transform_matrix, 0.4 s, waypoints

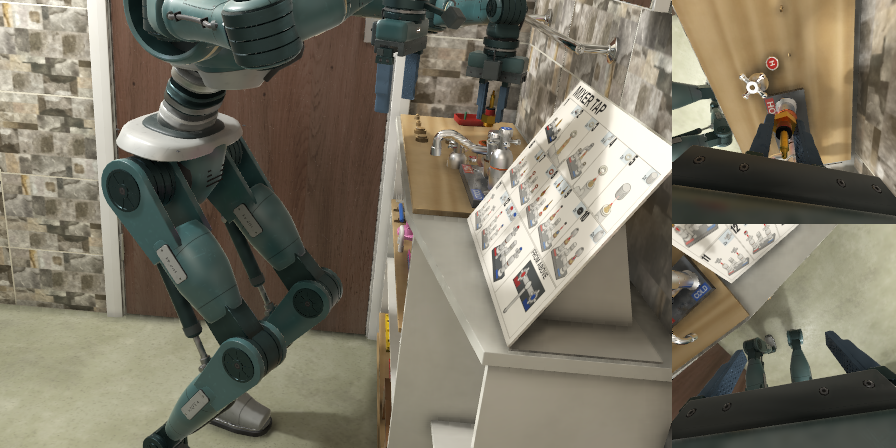R 397 -126 969, 0 0 -100, 0 -100 0, 110. L 475 249 881, 0 0 -100, 100 -7 0, 27. Base. Camera 751 -1168 1204, -36 85 -38, 91 41 7
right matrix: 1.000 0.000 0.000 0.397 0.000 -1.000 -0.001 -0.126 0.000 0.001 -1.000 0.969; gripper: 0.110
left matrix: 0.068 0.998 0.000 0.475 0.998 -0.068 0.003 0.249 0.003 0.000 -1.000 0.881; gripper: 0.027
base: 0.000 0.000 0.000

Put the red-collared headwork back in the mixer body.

right matrix: 1.000 0.000 0.000 0.397 0.000 -1.000 0.000 -0.125 0.000 0.000 -1.000 0.969
left matrix: 0.003 1.000 0.006 0.482 1.000 -0.003 0.000 0.234 0.000 0.006 -1.000 0.874; gripper: 0.017
